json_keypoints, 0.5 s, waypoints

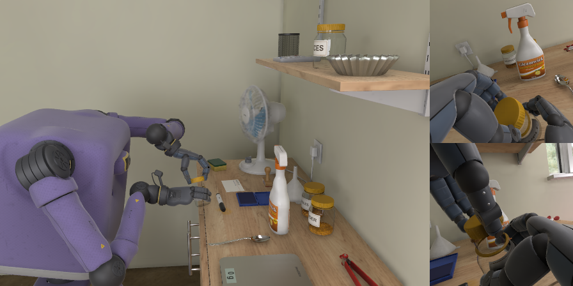R 492 -25 90, 72 48 -50, 68 -64 36, 44, tips 19 9 106, 26 69 107, 7 69 107. L 478 -2 150, 19 -33 -92, -95 -31 -9, 36, tips 19 -13 106, 26 -65 107, 7 -65 107. Camera 472 -1153 597, 6 96 -27, 100 -6 -2
{"right": {"points": [405.4, -82.5, 149.9, 470.1, -4.1, 78.5, 513.7, -45.6, 101.4], "thumb": [19.2, 8.6, 105.7], "index": [26.3, 68.6, 106.5], "middle": [7.2, 68.7, 106.5]}, "left": {"points": [455.3, 37.6, 261.2, 451.7, -10.7, 147.8, 505.1, 7.0, 152.6], "thumb": [19.2, -12.8, 105.8], "index": [26.3, -64.8, 106.8], "middle": [7.2, -64.8, 106.7]}}

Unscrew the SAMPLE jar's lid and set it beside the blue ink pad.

{"right": {"points": [454.2, -125.7, 151.7, 500.5, -40.6, 76.7, 541.0, -66.8, 88.3], "thumb": [19.2, 51.6, 91.7], "index": [26.3, 39.4, 95.6], "middle": [7.2, 52.4, 102.6]}, "left": {"points": [510.8, 48.5, 250.7, 506.5, 9.7, 135.4, 547.1, 13.9, 139.8], "thumb": [25.9, -54.8, 89.8], "index": [26.3, -36.3, 94.4], "middle": [7.2, -48.6, 101.7]}}
